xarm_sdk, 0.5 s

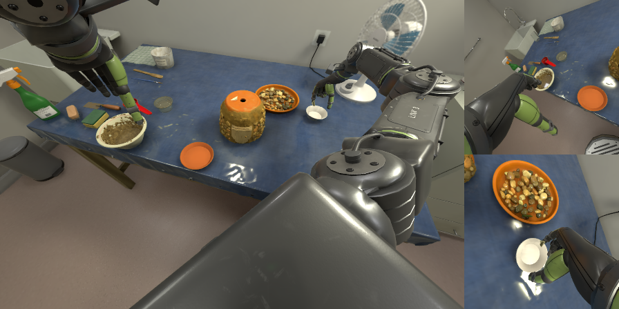R 320 -743 881, -31 7 -95, 91 -25 -32, 52, tips 15 3 125, 15 96 125, 6 44 74, -10 40 66, -22 39 59. L 422 -43 1148, 0 0 -100, -100 0 0, 96, tips 15 12 123, 21 -106 124, 4 -106 125, -13 -107 122, -28 -104 102. Camera 79 -47 1355, 45 -34 -82, -60 -80 0
right.set_servo_cartesian([319.7, -743.0, 881.1, -161.6, 0.9, 74.9])
right.set_gripper_position(462)
right.move_thumb(14.9, 2.6, 124.6)
right.move_index(14.7, 95.7, 125.5)
right.move_middle(6.1, 43.8, 74.1)
right.move_ring(-9.9, 40.4, 65.9)
right.move_little(-21.5, 39.2, 59.4)
left.set_servo_cartesian([421.9, -43.0, 1148.4, 179.9, 0.1, -90.0])
left.set_gripper_position(850)
left.move_thumb(15.0, 12.0, 123.1)
left.move_index(21.1, -105.6, 124.2)
left.move_middle(4.0, -106.2, 125.3)
left.move_ring(-12.6, -106.9, 121.5)
left.move_little(-28.2, -104.4, 102.2)

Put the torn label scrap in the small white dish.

right.set_servo_cartesian([319.8, -743.1, 881.0, -161.6, 0.8, 74.9])
right.set_gripper_position(187)
right.move_thumb(14.8, 23.3, 124.5)
right.move_index(14.7, 72.9, 125.4)
right.move_middle(5.7, 43.6, 74.0)
right.move_ring(-9.9, 39.7, 65.1)
right.move_little(-21.3, 39.2, 59.4)
left.set_servo_cartesian([421.9, -42.8, 1148.4, 179.9, 0.1, -90.0])
